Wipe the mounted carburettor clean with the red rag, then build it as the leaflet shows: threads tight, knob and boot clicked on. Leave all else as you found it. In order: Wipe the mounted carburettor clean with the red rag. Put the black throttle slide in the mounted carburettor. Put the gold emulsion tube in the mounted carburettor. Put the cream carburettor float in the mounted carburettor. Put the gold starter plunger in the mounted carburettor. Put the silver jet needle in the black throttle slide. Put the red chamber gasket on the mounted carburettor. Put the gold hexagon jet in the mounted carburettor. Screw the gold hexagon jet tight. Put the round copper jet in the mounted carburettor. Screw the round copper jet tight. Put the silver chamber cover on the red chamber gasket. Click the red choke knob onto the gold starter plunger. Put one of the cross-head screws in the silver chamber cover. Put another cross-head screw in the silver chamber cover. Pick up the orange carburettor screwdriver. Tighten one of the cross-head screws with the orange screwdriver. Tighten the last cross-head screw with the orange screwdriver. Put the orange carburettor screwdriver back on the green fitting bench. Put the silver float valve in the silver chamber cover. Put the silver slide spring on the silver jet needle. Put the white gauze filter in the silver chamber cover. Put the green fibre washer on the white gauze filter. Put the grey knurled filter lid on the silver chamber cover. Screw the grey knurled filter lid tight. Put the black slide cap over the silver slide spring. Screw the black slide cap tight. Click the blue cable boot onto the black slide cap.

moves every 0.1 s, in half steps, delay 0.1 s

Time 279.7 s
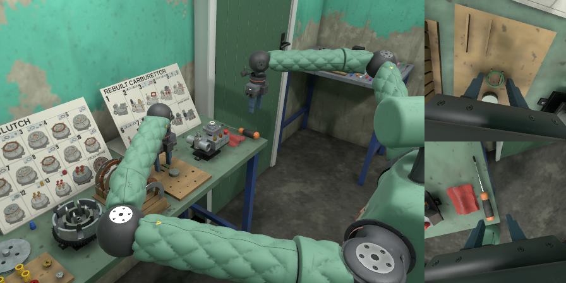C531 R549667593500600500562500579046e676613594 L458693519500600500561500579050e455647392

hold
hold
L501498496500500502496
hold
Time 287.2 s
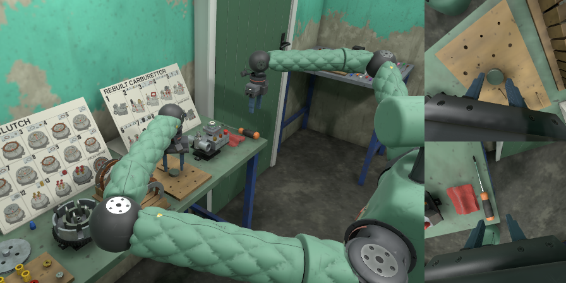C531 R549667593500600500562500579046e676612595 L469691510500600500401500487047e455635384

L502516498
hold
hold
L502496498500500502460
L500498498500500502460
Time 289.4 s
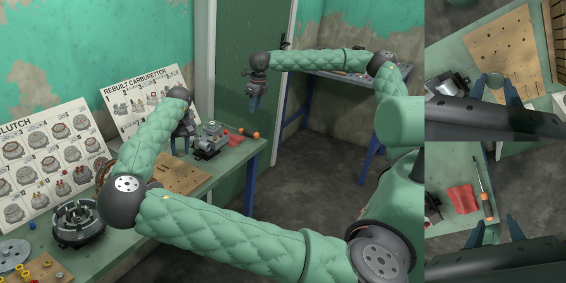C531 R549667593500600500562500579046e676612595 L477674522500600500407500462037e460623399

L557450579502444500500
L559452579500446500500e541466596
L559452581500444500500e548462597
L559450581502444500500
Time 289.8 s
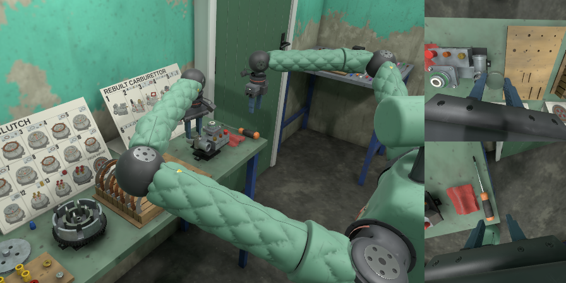C531 R549667593500600500562500579046e676612594 L489665540500600499431500428037e468614417

L557454579502444502500
L552468574500446502500
L543488561500452500500
L527516536502472500500
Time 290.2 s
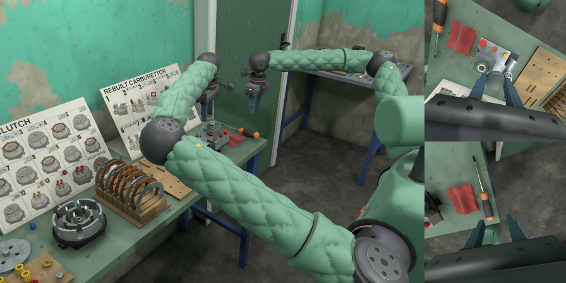C531 R549667593500600500562500579046e676612594 L500657557500600499465499406037e478608434

L513536514
L502528500
L502508498
hold
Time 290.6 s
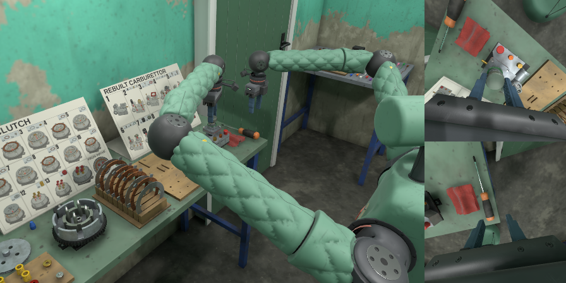C531 R549667593500600500562500579046e676612594 L503663561500600500474500404037e479611436

L502496498
hold
L499502496
L501506496
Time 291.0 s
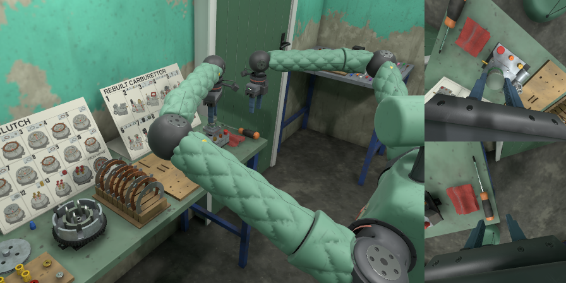C531 R549667593500600500562500579046e676612594 L503663561500600500473500404037e479611436

L502508498
L500508498
L500510498
L501508496
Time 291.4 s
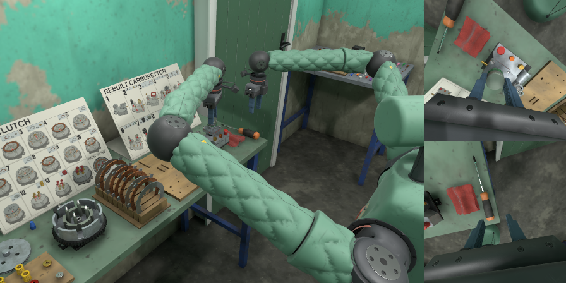C531 R549667593500600500562500579046e676612594 L503665561500600500473500404037e478612436

L501504496
hold
hold
L502498498500522500500
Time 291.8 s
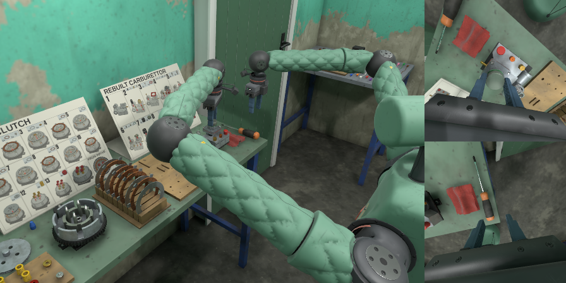C531 R549667593500600500562500579046e676612594 L503666561500600500473500404037e478612436

L502498498500550500500
L502498498500580500500
L502498498500602500500
L502498498500610500500
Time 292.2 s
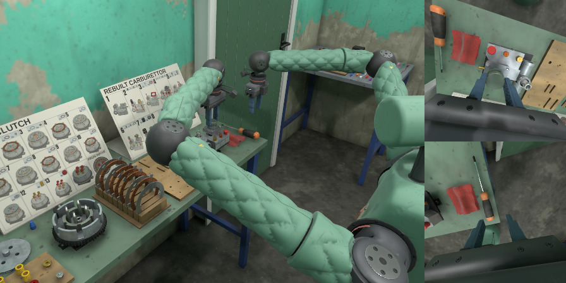C531 R549667593500600500562500579046e676612594 L503666561500600500427500432037e477616436

L502500498500612500500
L502500498500616500500e498532514
L502500498500614500500
L502500498500612500500
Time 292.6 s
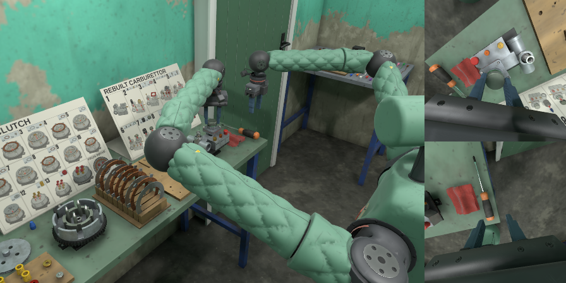C531 R549667593500600500562500579046e676612594 L503667561500600500400500509037e475621437

L502500498500610500500
L502500498500608500500
L502500498500610500500
L502500498500610500500
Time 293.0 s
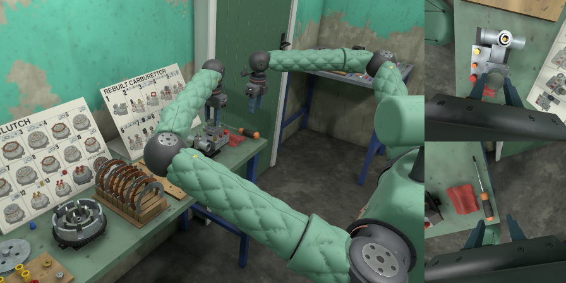C531 R549667593500600500562500579046e676612594 L503667561500600500438500579037e474626438

L502500498500608500500e505518517
L502500498500606500500
L502500498500608500500
L502500498500608500500
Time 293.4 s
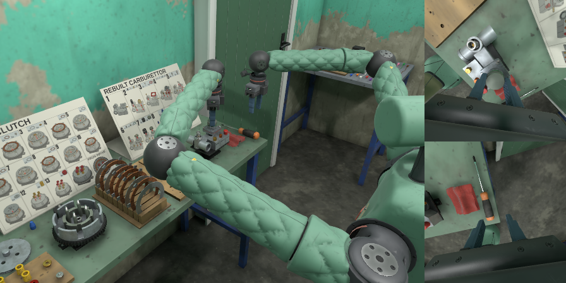C531 R549667593500600500562500579046e676612594 L503667561500600500513500599037e474629438

L502500498500610500500
L502500498500610500500
L502500498500610500500
L502500498500608500500
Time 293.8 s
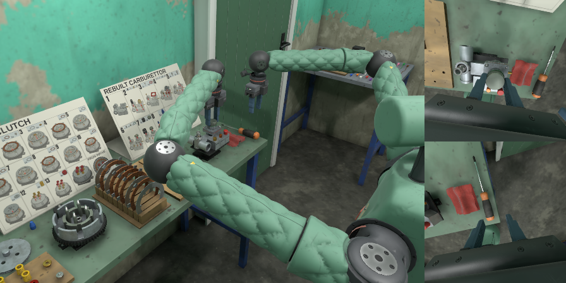C531 R549667593500600500562500579046e676612594 L503667561500600500581500558037e474632439

L502500498500608500500
L502500498500592500500
L502500498500550500500
hold
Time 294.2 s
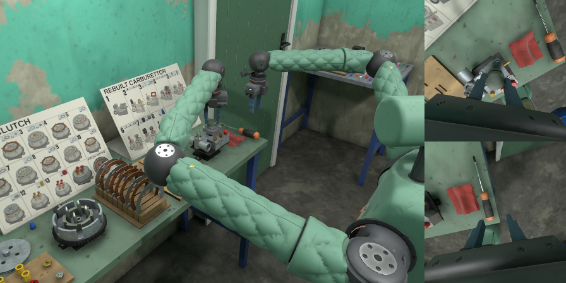C531 R549667593500600500562500579046e676612594 L503667561500600500600500500037e474634440

hold
L502496498
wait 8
L501496496500500500510
L501496496500500500509
hold
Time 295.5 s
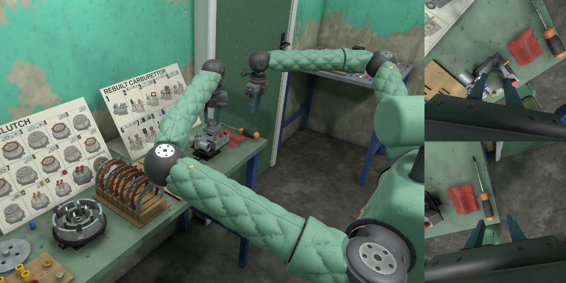C531 R549667593500600500562500579046e676612594 L503667561500600500600500500043e474634440

hold
L500498498500480500500
L500500498500436500500
L500500498500402500500
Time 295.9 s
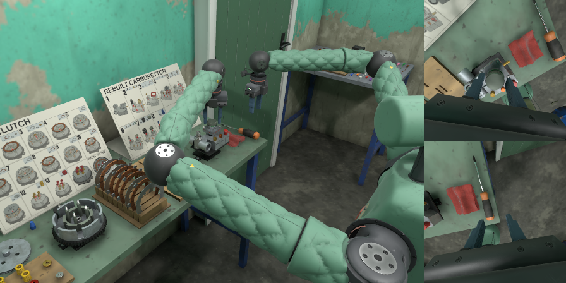C531 R549667593500600500562500579046e676612594 L503667561500600500598500521046e474634440

L502498498502392500500
L502496498502390500500
L499496496500390500500
L499496496500388500500
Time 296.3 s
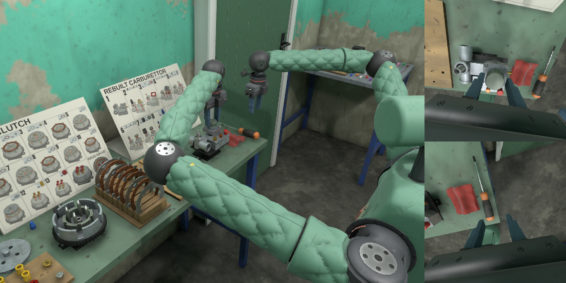C531 R549667593500600500562500579046e676612594 L503667561500600500551500586046e474632439

L502496498500390500500
L502496498500388500500e507490507
L502498498500388500500
L499496496500392500500
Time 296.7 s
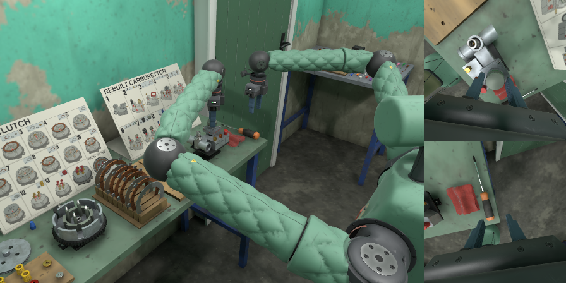C531 R549667593500600500562500579046e676612594 L503667561500600500471500596046e474628438

L499496496500390500500
L500496498500390500500
L502496498500390500500
L502496498502390502500e510484508
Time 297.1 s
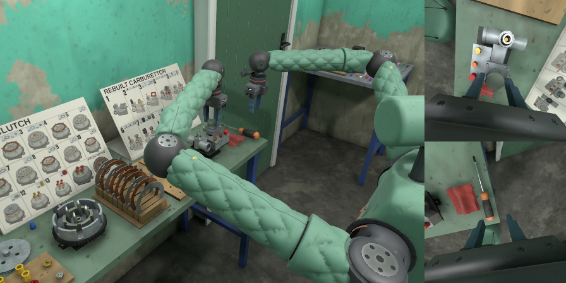C531 R549667593500600500562500579046e676612594 L503667561500600499409500542046e475625438

L501498496502392502500
L501496496500390500500
L500498498500388498500
L500496498500388500500
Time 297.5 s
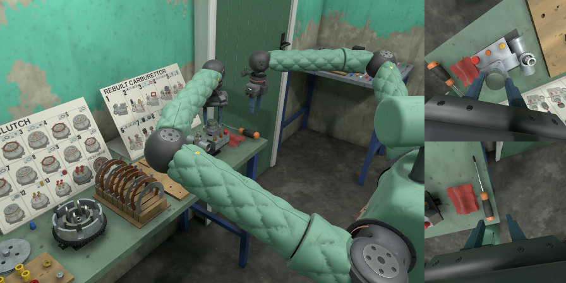C531 R549667593500600500562500579046e676612594 L503667561500600500407500462046e476621437

L501496496500390500500
L502496498500390500500
L500496498500388500500
L499496496500390500500e514478510
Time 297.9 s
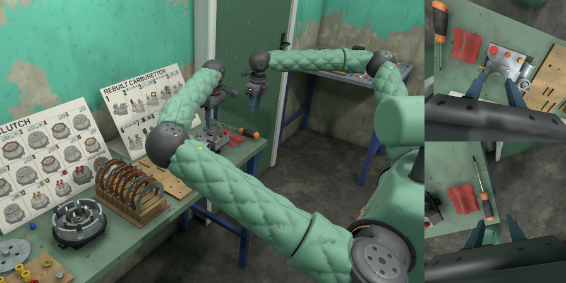C531 R549667593500600500562500579046e676612594 L503667561500600500465500406046e477616437

L501496496500388500500
L502496498500388500500
L502496498500404500460
L499496496500444500460
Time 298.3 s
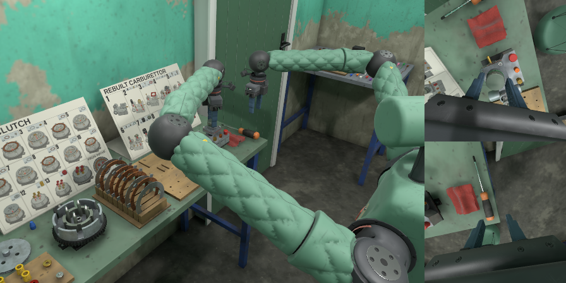C531 R549667593500600500562500579046e676612594 L503667561500600500543500410042e479609436

L499498496500482500460
L500498498500498500490
L500498498500500500490
L500498498500502500490
hold
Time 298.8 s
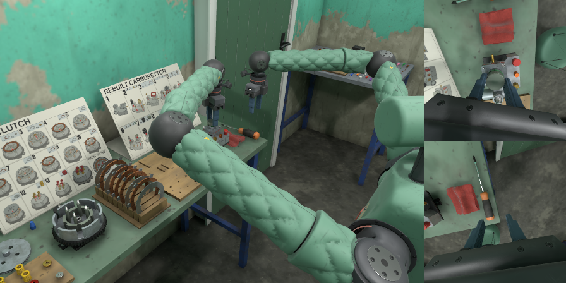C531 R549667593500600500562500579046e676612594 L503667561500600500550500413037e480609436

hold
hold
hold
L500498498500524500500
L500498498500550500500
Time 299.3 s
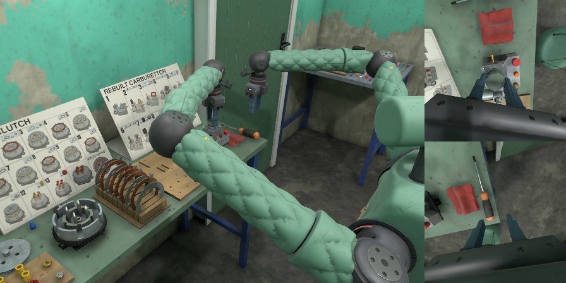C531 R549667593500600500562500579046e676612594 L503667561500600500543500410037e479609436

L500498498500578500500
L500498498502600500500
L500498498502610500500
L500498498500614500500
